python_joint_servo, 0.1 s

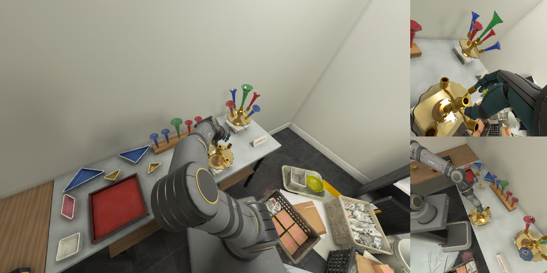R joints -87 37 -89 126 9 35 59, 447 -2 213, -1 0 -100, 49 -87 0, 44, tips 12 11 104, 20 67 105, 5 68 106. Torso joints 579. Camera 36 183 768, 63 -16 -76, -21 -98 3
arm.servo_j([-1.520, 0.639, -1.555, 2.195, 0.154, 0.616, 1.024])
arm.gripper.move(0.044)
arm.move_thumb(0.012, 0.011, 0.104)
arm.move_index(0.020, 0.067, 0.105)
arm.move_middle(0.005, 0.068, 0.106)
torso.move(0.579)

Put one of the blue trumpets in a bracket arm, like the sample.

arm.servo_j([-1.519, 0.639, -1.555, 2.195, 0.154, 0.616, 1.024])
arm.gripper.move(0.047)
arm.move_thumb(0.012, 0.006, 0.105)
arm.move_index(0.018, 0.074, 0.106)
arm.move_middle(0.005, 0.059, 0.102)
